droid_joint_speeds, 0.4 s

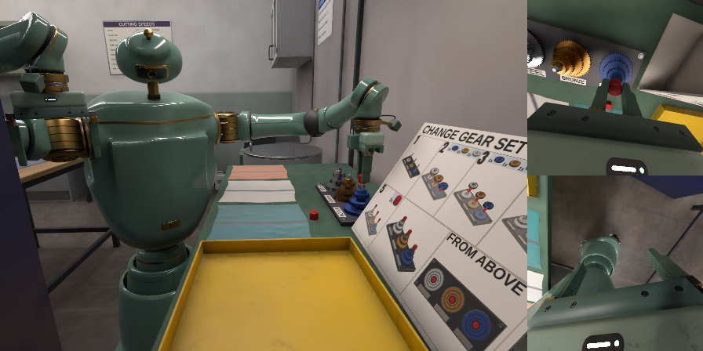R joints 127 60 -67 132 -109 145 -156, 331 -245 220, 0 0 -100, 0 -100 0, 110. L joints 105 57 -72 81 140 -139 134, 569 405 117, 0 1 -100, 84 -55 -1, 23. Torso joints 201. Base. Camera 1017 -241 322, -79 56 -26, 58 81 -1

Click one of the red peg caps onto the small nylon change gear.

[0.00, 0.00, 0.00, 0.00, 0.00, 0.00, 0.00, 0.00, -0.04, 0.00, 0.01, 0.02, -0.04, 0.04, -0.02, 0.87, 0.000, 0.000, 0.000, 0.000]
